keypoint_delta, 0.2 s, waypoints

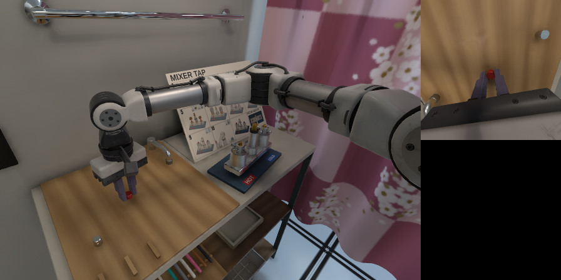R -189 410 390, 2 100 -1, -64 1 -77, 18. Base. Camera 451, 3 53 85, 100 -5 0

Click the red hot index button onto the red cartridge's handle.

R519464509488501487511501515 B499500500
